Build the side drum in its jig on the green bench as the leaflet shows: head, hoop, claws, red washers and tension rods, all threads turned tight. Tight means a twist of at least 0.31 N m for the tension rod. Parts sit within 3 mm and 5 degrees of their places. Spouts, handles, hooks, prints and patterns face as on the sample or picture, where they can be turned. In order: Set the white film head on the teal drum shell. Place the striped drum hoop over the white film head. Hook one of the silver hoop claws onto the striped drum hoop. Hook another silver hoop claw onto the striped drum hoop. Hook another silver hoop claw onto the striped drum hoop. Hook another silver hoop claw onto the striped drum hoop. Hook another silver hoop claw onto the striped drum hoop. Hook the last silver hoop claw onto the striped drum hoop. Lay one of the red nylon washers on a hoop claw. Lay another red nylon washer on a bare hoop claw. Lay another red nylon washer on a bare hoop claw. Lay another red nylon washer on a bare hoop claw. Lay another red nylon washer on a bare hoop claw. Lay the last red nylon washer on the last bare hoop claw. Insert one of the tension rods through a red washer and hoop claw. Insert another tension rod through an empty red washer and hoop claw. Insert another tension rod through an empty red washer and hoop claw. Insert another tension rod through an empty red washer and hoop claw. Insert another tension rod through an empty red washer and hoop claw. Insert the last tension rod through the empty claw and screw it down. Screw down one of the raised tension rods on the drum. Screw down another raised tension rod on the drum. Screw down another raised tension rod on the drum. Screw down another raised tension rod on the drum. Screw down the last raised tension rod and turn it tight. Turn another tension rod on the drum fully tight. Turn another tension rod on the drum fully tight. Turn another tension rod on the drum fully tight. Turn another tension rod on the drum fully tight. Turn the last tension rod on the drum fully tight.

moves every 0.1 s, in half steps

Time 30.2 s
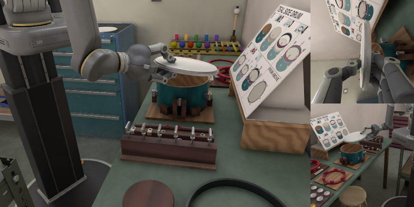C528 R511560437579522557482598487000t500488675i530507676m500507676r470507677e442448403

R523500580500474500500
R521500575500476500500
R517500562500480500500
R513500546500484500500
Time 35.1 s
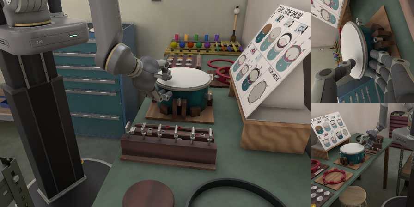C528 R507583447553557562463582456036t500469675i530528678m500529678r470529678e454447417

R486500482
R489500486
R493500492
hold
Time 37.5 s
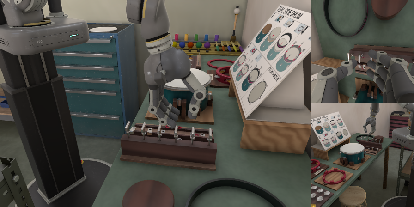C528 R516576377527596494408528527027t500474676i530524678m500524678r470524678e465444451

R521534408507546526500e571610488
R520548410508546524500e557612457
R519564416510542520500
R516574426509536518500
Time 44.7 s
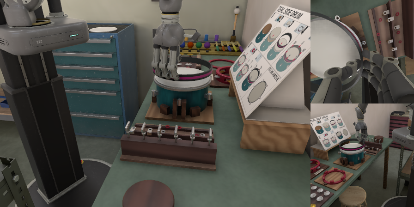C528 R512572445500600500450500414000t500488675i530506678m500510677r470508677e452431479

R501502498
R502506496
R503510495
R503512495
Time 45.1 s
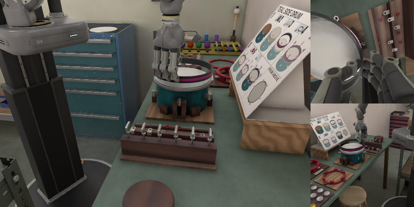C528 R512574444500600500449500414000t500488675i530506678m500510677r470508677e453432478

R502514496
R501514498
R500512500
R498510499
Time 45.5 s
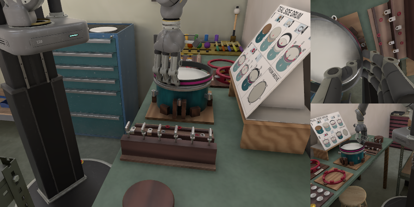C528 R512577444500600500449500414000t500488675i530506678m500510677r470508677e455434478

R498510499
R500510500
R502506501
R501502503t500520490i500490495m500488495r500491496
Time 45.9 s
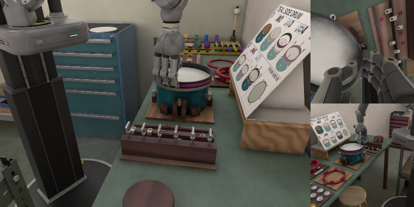C528 R512579444500600500449500414000t500488675i530506678m500510677r470508677e457435478

R501500503500500500500t500507497i500496499m500496499r500497499
Rt500499500i500501500m500501500r500501500
Rt500498500i500502500m500502500r500502500
Rt500497500i500503500m500503500r500503500
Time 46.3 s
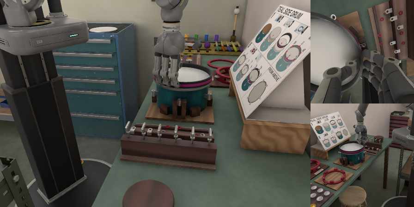C528 R513579444500600500449500414003t500486675i530508678m500512678r470509678e457435478

Rt500496500i500504500m500504500r500504500
Rt500491500i500511500m500507500r500510500
Rt500489501
Rt500489501i500508500
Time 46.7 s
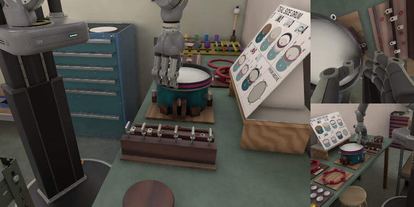C528 R513579444500600500449500414018t500477675i530518678m500519678r470518677e457435478

Rt500492501m500502500
Rt500494501
R500502500m500501500
Rt500498500
hold
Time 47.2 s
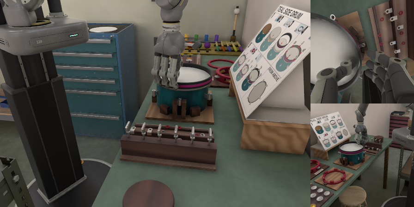C528 R512579444500600500449500414025t500472676i530520678m500520678r470520678e457435478

Rt500494500i500505500m500505500r500506500
R500496500t500494501
R500490500t500494501
R500478500t500501500m500502500
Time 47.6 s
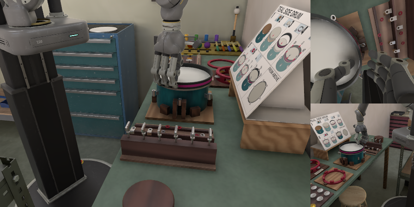C528 R513577444500600500449500414034t500467676i530525678m500525678r470525678e456435478

R498470499t500504500
R498468499t500505500
R500470500
R500476500
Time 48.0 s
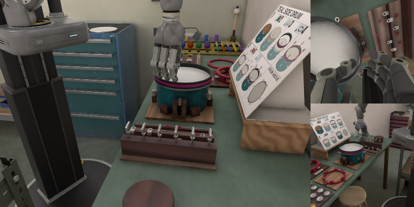C528 R512571444500600500449500414031t500471676i530525678m500525678r470526678e452431478

R501484498
hold
hold
hold
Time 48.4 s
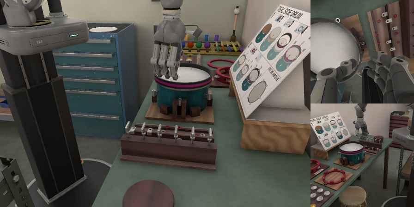C528 R513569444500600500449500414030t500472676i530525678m500525678r470526678e451430478

R500506500
R498514499
R498524499
R499532497
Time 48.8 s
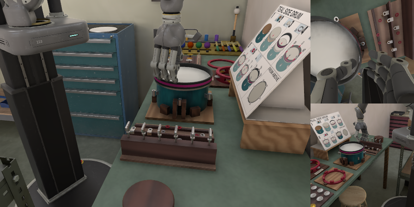C528 R512573444500600500449500414030t500472676i530525678m500525678r470526678e453432478

R498532495
R497524496
R495514496
R496506494
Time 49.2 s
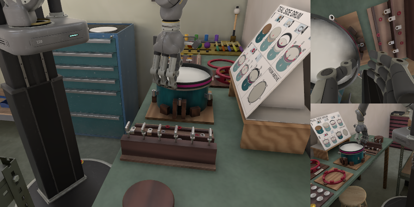C528 R512578443500600500449500414030t500472676i530525678m500525678r470526678e456434477

R496502494
R496500494
hold
R499500497
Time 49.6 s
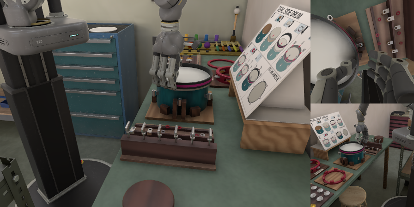C528 R511578442500600500449500414030t500472676i530525678m500525678r470526678e456434476

hold
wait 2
R499494502
R501486503
R501472503
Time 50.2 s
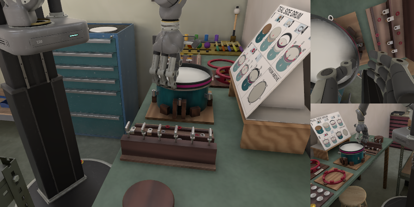C528 R511577442500600500449500414030t500472676i530525678m500525678r470526678e455433477

R501462503
R499464502
R500476500
R501488498
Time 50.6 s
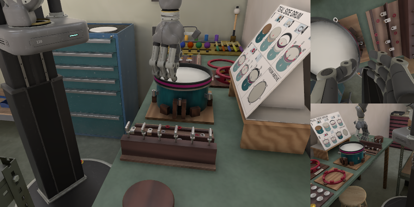C528 R512569443500600500449500414030t500472676i530525678m500525678r470526678e451430477

R500496500
hold
hold
Ri500501500m500501500r500501501
Rt500491503i500514503m500509503r500515504
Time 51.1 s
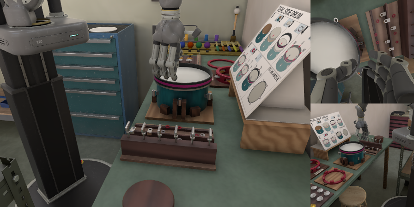C528 R512569443500600500449500414030t500472676i530525678m500526678r470526678e451430477

Rt500470507i500546504m500530506r500545504
Rt500449504i500578491m500548503r500577491
Rt500445497i500580477m500549498r500579477
Rt500463494m500537494
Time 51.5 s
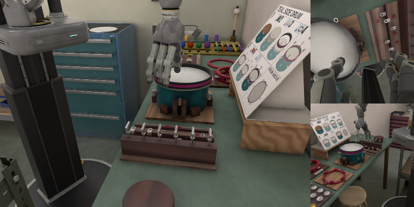C528 R512569443500600500449500414118t500429682i530598674m500570683r470598674e451430477

Rt500479494i500522487
R500500500t500489496i500510492r500510492
Rt500494498m500503499
Rt500501499m500497500
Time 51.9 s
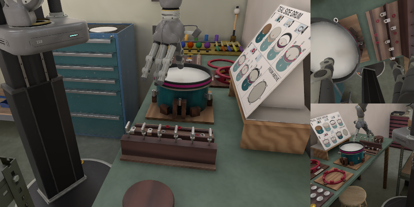C528 R512569443500600500449500414152t500408676i530623658m500590678r470624658e451430477

R501500498500496500500t500511500m500489500
R502498496500490500500m500489500
R502498492500482500500t500510499m500490499
R504498487500476500500t500508499m500490499
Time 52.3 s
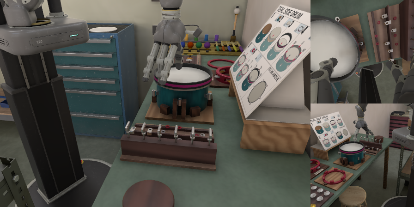C528 R512569442500600500456500410135t500419677i530625657m500577679r470624657e451430476

R505498485498468499500t500507499m500489499
R508498484498464499500t500506500m500488500
R506496483499462502500t500507499m500488500
R507498481499460502500t500507499m500487500
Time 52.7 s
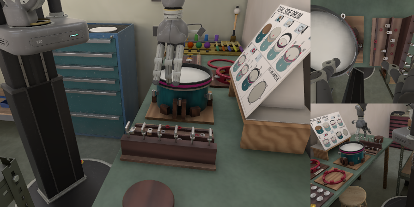C528 R513568438500600499482499402113t500427676i530625657m500563678r470624657e451429472

R507500481500460500500t500508500m500488500
R506498483500462500500t500508500m500488500
R506498483498462499500t500509500m500488500
R507500481498462499500t500510500m500488500
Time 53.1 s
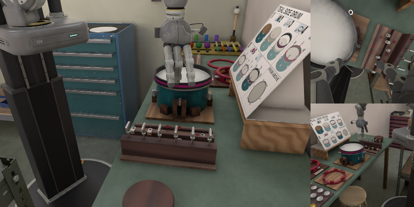C528 R515568434500600498513498401089t500436676i530625657m500548678r470624657e452429467

R507502481500462500500t500510500m500488500
R507502481500462500500t500510500m500488500
R507502481498460499500t500510500m500488500
R506506483498462499500t500511500m500490500
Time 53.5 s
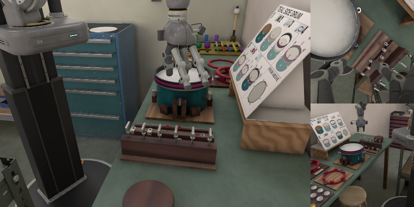C528 R517568430501600498543498410063t500447676i530625657m500534678r470624657e452430462

R504510482500462500500t500512500m500495500
R506514483500462500500t500512500m500497500
R506516483500464500500t500512500
R506516483501466498500t500512500
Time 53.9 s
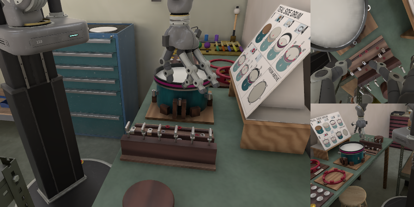C528 R518571426501600498567498426045t500460676i530625657m500528678r470624657e454432456

R506514483499466497500t500503499i500499501m500495499e507508481
R503516484498464499500t500510497i500495504m500481494r500496503e508510484
R505516485500464500500t500502500i500501500m500499500r500500499e507512477
R506516483501464498500t500510498i500497502m500491497r500497502
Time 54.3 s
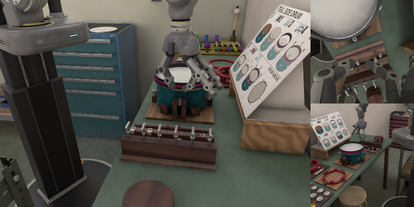C528 R519575423502600498583497445026t500468675i530622659m500518675r470622659e456434451

R507516481499464497500t500501501i500503498m500511503r500503498
R506516483498464499500m500508502
R505516485500466500500
R506516483501466498500t500499501
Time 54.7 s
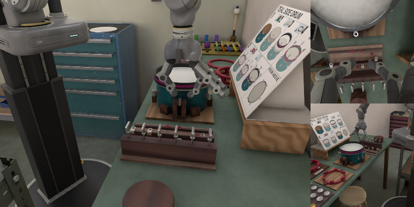C528 R521579419503600499596496473032t500471675i530625657m500526678r470625657e457436445

R506516483501464498500
R504518482500464500500
R506518483500464500500
R506516483499464497500
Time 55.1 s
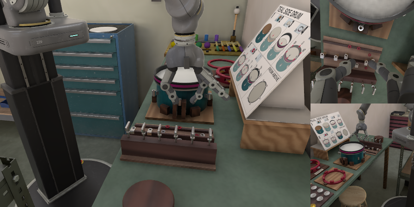C528 R522583415504600500600496502034t500470676i530624658m500527678r470625657e458440438

R506516483501464498500
R506516483501464498500
R506516483501464498500
R506516483500464500500
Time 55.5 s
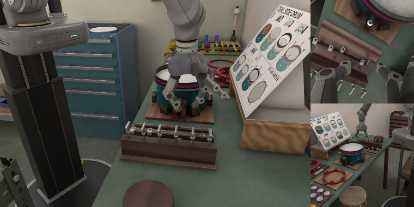C528 R524586411505600502595495530034t500470676i530624658m500527678r470625657e458443431

R506516483500466500500
R506516483501466498500
R506516483501464498500
R504516482501464498500
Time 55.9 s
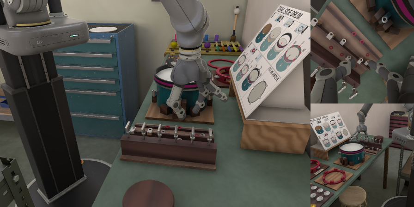C528 R525590407505600503583494555034t500470676i530624658m500527678r470625657e459448424

R506518483501466498500
R508520484500466500500
R505520485500468500500
R504522487501470498500
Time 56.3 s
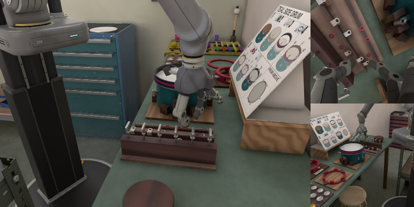C528 R527594404504600505566494575034t500470676i530624658m500527678r470625657e459453418

R504522487501474498500
R504520491500480500500
R503514495498488499500
R501510498500494500500
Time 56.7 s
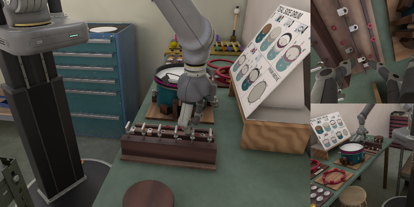C528 R528599402503600506553493585034t500470676i530624658m500527678r470625657e460457415

R499504497500498500500
hold
hold
hold
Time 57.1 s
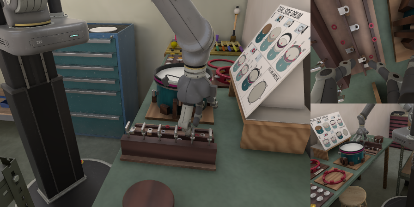C528 R527599401503600506552493585034t500470676i530624658m500527678r470625657e460458414

hold
R500504500
R502510501
R502518501
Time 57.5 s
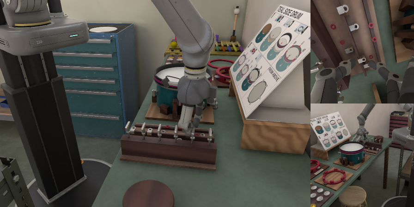C528 R528600402503600506552493585034t500470676i530624658m500527678r470625657e460459414

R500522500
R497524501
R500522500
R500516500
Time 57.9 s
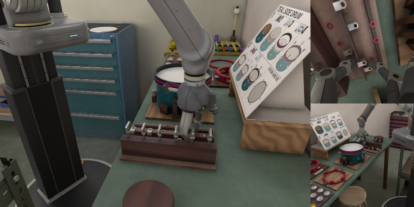C528 R528606402503600506552493585034t500470676i530624658m500527678r470625657e462462414

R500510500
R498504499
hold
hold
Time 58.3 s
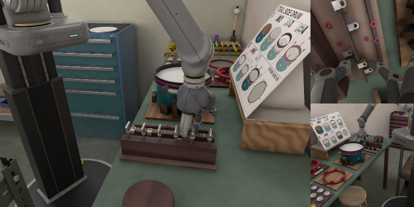C528 R528607402503600506552494585034t500470676i530624658m500527678r470625657e463463414

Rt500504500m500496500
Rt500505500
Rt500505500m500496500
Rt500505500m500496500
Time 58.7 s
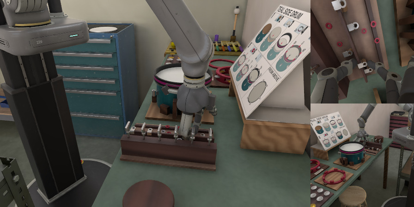C528 R527607402503600506552494585025t500474676i530624658m500523678r470625657e463463413

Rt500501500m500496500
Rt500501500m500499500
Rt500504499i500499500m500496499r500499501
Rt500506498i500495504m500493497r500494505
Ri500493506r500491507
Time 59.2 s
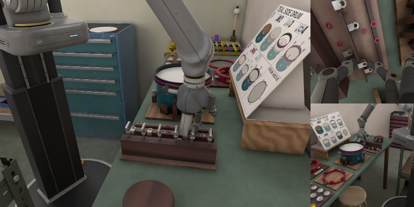C528 R528607402503600506552494585023t500475676i530618663m500522678r470621660e462463413

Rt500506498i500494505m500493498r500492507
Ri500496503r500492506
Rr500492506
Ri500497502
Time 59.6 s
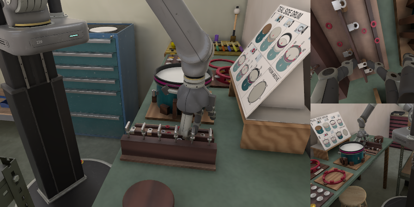C528 R528607402503600506552494585023t500475676i530612667m500522678r470611668e463463413

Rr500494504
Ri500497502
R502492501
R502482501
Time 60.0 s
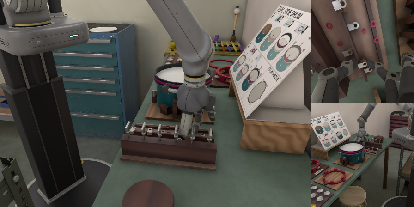C528 R528606402503600506552493585023t500475676i530610669m500522678r470607671e462463414

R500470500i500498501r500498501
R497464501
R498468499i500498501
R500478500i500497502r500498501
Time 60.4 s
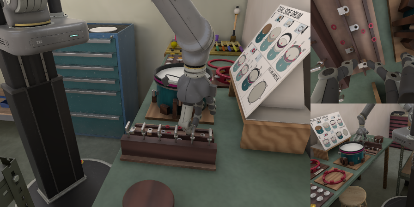C528 R527599402503600506552494585023t500476676i530608670m500522678r470605672e460458415

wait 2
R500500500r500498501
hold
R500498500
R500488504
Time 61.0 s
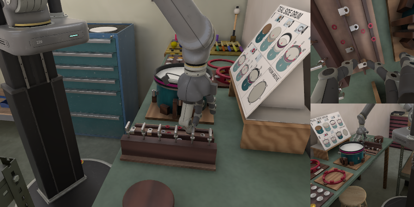C528 R528598402503600506552494585023t500476676i530605672m500522678r470602673e460457415

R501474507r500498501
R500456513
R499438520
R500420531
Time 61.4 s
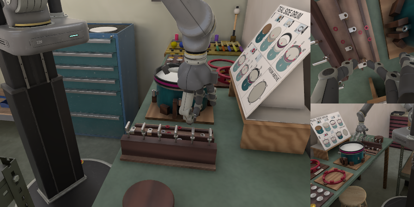C528 R528589405504600506552493585023t500476676i530605672m500522678r470601674e457450418

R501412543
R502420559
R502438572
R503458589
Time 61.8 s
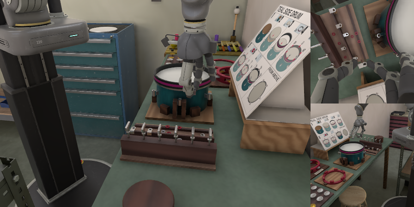C528 R528571417504600505552493585023t500476676i530605672m500522678r470601674e451439426

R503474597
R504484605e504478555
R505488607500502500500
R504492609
